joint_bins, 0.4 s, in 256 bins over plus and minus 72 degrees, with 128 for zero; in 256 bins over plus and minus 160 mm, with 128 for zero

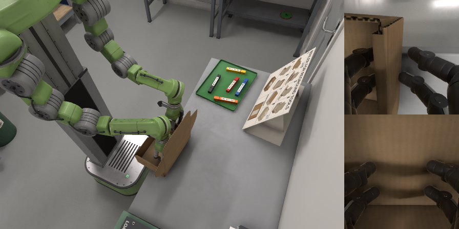R joints -18 0 34 65 138 121 71, 489 -62 818, 1 0 -100, 7 100 0, 60, tips 18 -38 147, 18 38 146, -18 38 147, -18 -38 146. L joints -10 -12 43 69 52 -122 -41, 460 86 826, -1 -17 -98, 8 98 -17, 26, tips 18 14 146, 18 -28 147, -18 -29 146, -18 3 146. Torso joints 761. Base. Camera 816 -459 1900, -31 47 -83, 90 44 -9

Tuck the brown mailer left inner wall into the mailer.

128 128 128 128 128 128 128 90 128 128 128 128 128 128 128 128 128 128 126 129 128 128 128 128 128 128 128 52 128 129 128 128 130 128 128 130 128 128 132 128 128 128 128 128
